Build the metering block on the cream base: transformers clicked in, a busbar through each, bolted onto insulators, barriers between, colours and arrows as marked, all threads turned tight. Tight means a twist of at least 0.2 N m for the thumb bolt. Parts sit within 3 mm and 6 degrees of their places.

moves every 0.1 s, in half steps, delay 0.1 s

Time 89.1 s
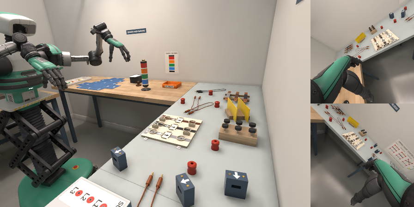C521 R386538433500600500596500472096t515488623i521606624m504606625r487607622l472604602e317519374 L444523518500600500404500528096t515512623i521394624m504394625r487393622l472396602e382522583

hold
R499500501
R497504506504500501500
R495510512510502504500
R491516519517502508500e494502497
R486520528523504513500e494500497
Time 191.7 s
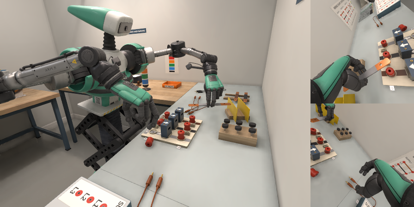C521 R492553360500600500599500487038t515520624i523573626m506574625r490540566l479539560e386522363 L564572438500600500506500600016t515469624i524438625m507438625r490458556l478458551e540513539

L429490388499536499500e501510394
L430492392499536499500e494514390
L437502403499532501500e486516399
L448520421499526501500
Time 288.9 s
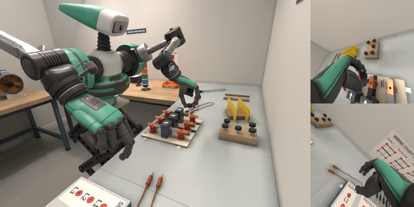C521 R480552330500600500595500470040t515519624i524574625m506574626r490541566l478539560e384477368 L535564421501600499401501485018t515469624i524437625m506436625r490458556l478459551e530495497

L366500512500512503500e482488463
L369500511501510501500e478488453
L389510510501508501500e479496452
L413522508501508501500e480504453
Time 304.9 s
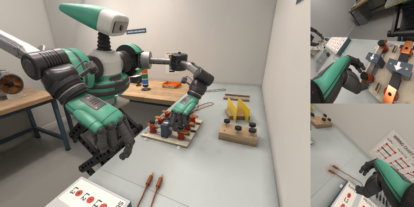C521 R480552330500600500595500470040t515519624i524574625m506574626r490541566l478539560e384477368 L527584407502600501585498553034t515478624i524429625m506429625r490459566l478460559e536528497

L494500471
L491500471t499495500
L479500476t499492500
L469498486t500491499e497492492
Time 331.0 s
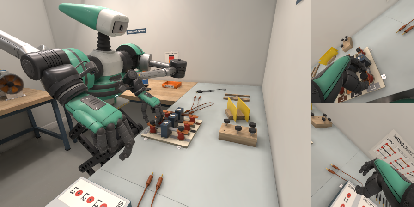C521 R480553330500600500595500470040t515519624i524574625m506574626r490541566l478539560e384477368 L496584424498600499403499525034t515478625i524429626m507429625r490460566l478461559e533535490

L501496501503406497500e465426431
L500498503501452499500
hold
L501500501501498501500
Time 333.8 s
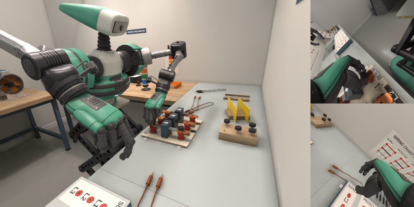C521 R480553330500600500595500470040t515519624i524574625m506574626r490541566l478539560e384477368 L497584424500600500562501578016t518469624i524437625m506438625r490458556l478458551e537514518

L499498499500506500500t498467485m500515493e501514499
L500498497501540499500e505550486
L501498499501580499500
L500498497500576500500t497469486m500514493
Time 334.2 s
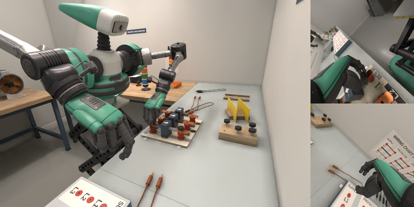C521 R480552330500600500595500470040t515519624i524574625m506574626r490541566l478539560e384477368 L497584424500600500570500572016t518469624i524437625m506438625r490457555l478458551e538518517

L499498499499540501500
L499498499500512500500t495469487
hold
hold
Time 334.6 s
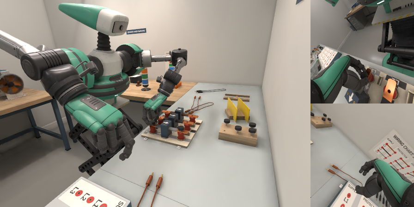C521 R480553330500600500595500470040t515519624i524574625m506574626r490541566l478539560e384477368 L497585424500600500589500545016t519468624i524437625m505438625r490457555l478458551e538524512

L500498500500550500500t493470487i497516494m501513494
L500498500500590500500e492514423
L499498499501574501500t492472488
L499498499500532500500t491473488i498516494m500512494
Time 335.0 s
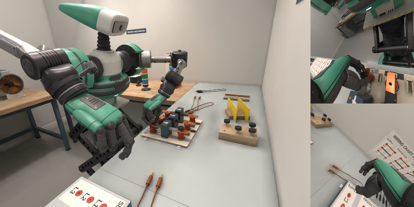C521 R480552330500600500595500470040t515519624i524574625m506574626r490541566l478539560e384477368 L497585424500600500599500516016t519468624i524436626m506438625r490457555l478458551e537526504

hold
hold
L499498501501530499500t490468485i496518493m500514493
L499498501501560499500t493460478i496522490m500519490
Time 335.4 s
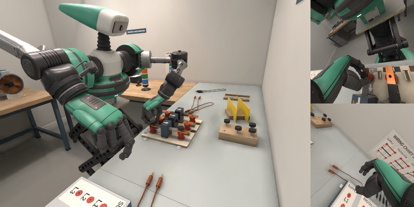C521 R480552330500600500595500470040t515519624i524574625m506574626r490541566l478539560e384477368 L497585423500600499600500503016t520468624i525437625m505438625r490457555l478458551e537526501

L499498499501576499500t493459477i496523490e481498432
L499498501500572500500
L500498500500546500500t492458477i494520492
L501498499500520500500i495519492m496519491
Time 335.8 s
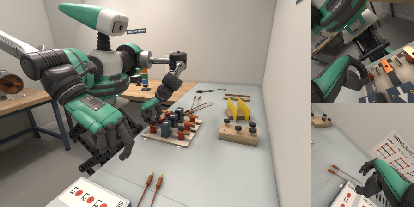C521 R480553330500600500595500470040t515519624i524574625m506574626r490541566l478539560e384477368 L497585424500600500592500460015t521468624i526439625m509437625r490457555l478458551e533527490

L501498499t490459477
hold
Lt496469486i497514495m498515494
Lt496489497i498504499m500506498
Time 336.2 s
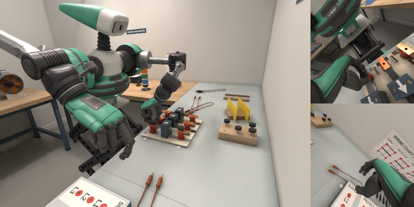C521 R480552330500600500595500470040t515519624i524574625m506574626r490541566l478539560e384477368 L497584424499600500588500452014t520467624i525439625m507437625r490457555l478458551e533527488

Lt501501500i499499500m501500500
Lt500502500i499498500m501499500
Lt499502500i499498500m501498500
Lt498502500i499498500m501498500
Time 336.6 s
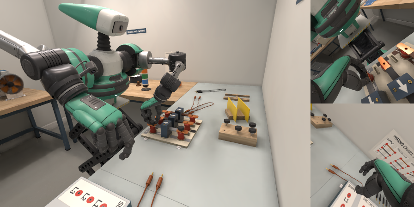C521 R480552330500600500595500470040t515519624i524574625m506574626r490541566l478539560e384477368 L497584424499600500588500452019t522470624i525437625m507435625r490457555l478458551e533527488

Lt498506500i500495500m501495500r500501501l500501501
Lt495508500i500492500m500493500r500501502
Lt495505500i499493500m499495500r500501505l501502505
Li499498500m498499500r500501504l501501504
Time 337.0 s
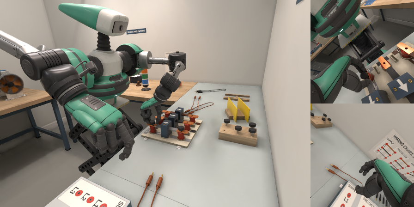C521 R480553330500600500595500470040t515519624i524574625m506574626r490541566l478539560e384477368 L497584423500600500588500452029t520475624i524431625m508430625r490458556l478459551e533527488

L500496500r500502507l501502504
L501476501t499499500i500502500r500501505l500501505
L503456500500496500500r500501505
L513448498500488500500e503472508
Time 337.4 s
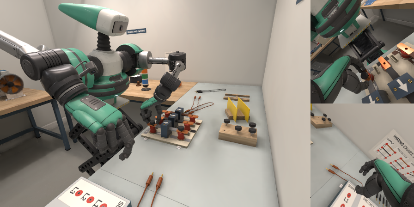C521 R480553330500600500595500470040t515519624i524574625m506574626r490541566l478539560e384477368 L497583423500600500588500452033t516477624i524429625m506429625r490460563l479461557e533526488

L527456494500480500500
L552472487500462500500
L573488482500446500500
L587496478500434500500e512498538
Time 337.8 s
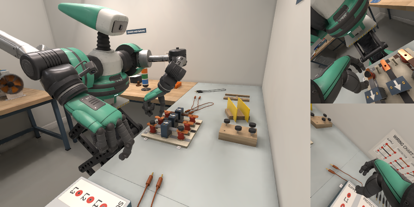C521 R480553330500600500595500470040t515519624i524574625m506574626r490541566l478539560e384477368 L502574422500600500594500465032t516476624i524430625m506429625r490460566l478461559e534522491

L592502478500432500500e510498536
L592502478500430500500e509498532
L591502477500430500500e506502529
L591502477499430499500e506500527
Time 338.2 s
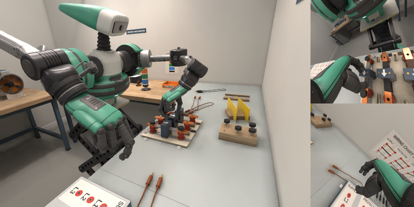C521 R480553330500600500595500470040t515519624i524574625m506574626r490541566l478539560e384477368 L521574417500600500599500512032t516476624i524430625m506429625r490460566l478461559e536522498

L591504477499430499500e505500521
L592504478499430499500e504498520
L592502475499430499500e502496513
L592502475499430499500e501494511
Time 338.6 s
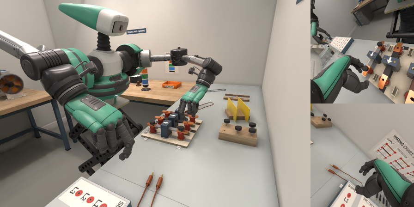C521 R480553330500600500595500470040t515519624i524574625m506574626r490541566l478539560e384477368 L540575413499600500581500558032t516476624i524430625m506429625r490460566l478461559e537522502

L591504477499430499500
L591504477499430499500
L591502477501430499500
L592502475501430499500e495486482
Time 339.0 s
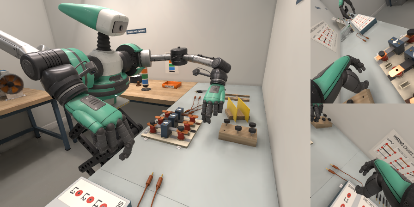C521 R480553330500600500595500470040t515519624i524574625m506574626r490541566l478539560e384477368 L559576408499600500543501590032t516476624i524430625m506429625r490460566l478461559e537521503

L591502474500430497500e494484473
L591504474500430497500e491486465
L589502475499430499500e488490460
L586502475499434499500e484494443
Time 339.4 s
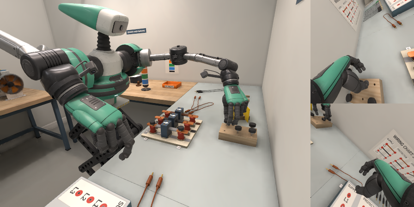C521 R480553330500600500595500470040t515519624i524574625m506574626r490541566l478539560e384477368 L578576403499600500495500600032t515476624i524430625m506429625r490460566l478461559e536519497

L579502477500438497500
L563500481500452497500
L543502485500466497500
L521502492501482499500
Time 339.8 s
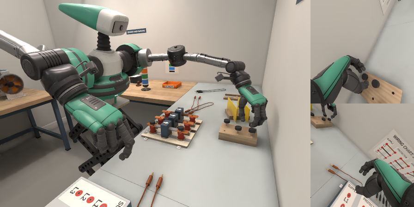C521 R480553330500600500595500470040t515519624i524574625m506574626r490541566l478539560e384477368 L594576399499600499454500589032t515476624i524430625m506429625r490460566l478461559e532519486

L507502495
hold
hold
hold
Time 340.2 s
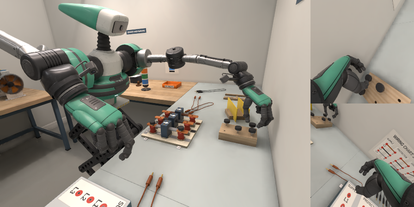C521 R480553330500600500595500470040t515519624i524574625m506574626r490541566l478539560e384477368 L597577398499600500447500585032t515476624i524430625m506429625r490460566l478461559e530521481

hold
L500516503
L499534504
L499544504
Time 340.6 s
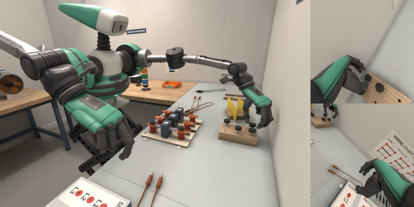C521 R480553330500600500595500470040t515519624i524574625m506574626r490541566l478539560e384477368 L597579398500600500447500585032t515476624i524430625m506429625r490460566l478461559e530521481

L500538503500500497500
L500522500
L499508501
hold
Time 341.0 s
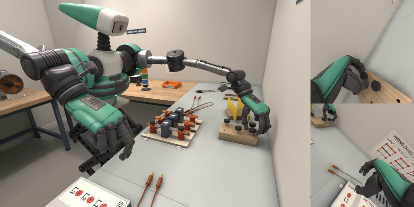C521 R480553330500600500595500470040t515519624i524574625m506574626r490541566l478539560e384477368 L597585399501600500447501585032t515476624i524430625m506429625r490460566l478461559e530524482

hold
Lt500498500i500502500m500503500
Lt500492500i500508500m500509500
Lt500498500i500501500m500501500
Lt500492498i500503499m500503498r500500499l501499499
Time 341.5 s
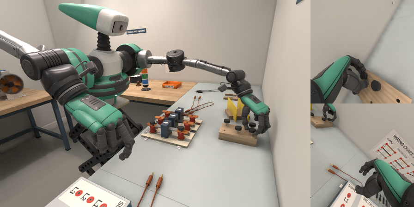C521 R480553330500600500595500470040t515519624i524574625m506574626r490541566l478539560e384477368 L597585399501600500447501585023t516473624i524434625m506434626r490460566l478461559e530524482

Lt499501500i500504500m500504500r499500500l501500500
Li500504500m500505500
Lt500499500i500499500m500499500
Lt501489497i499500499m500500498r500499498l500499498
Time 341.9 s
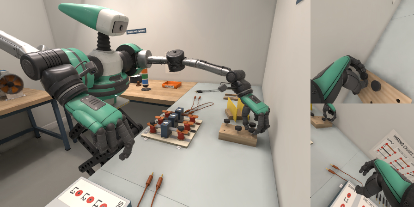C521 R480553330500600500595500470040t515519624i524574625m506574626r490541566l478539560e384477368 L597585399501600500447501585022t515473624i524436625m506436626r490460566l479461559e530524482

Lt502482495i499503499m500503498r500500497l501500497
Li499507498m500506498l501500497
L500496500i499509497m500508497r500500497l501500497
L500476500i499510497m499509497r500500497
